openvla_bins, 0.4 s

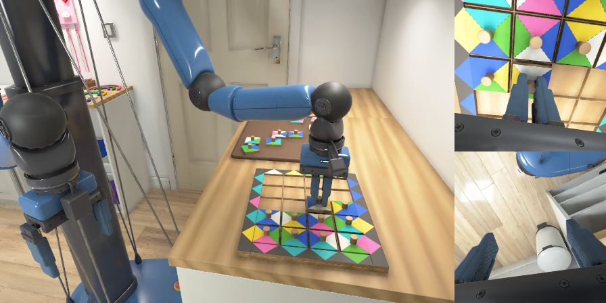R -248 159 493, 5 90 44, 48 -41 77, 94. L 206 105 656, 4 90 44, -96 -8 25, 12. Base. Camera 430, -5 -90 -44

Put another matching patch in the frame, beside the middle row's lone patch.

128 128 128 128 128 128 255 129 133 130 128 128 128 89 128 128 128
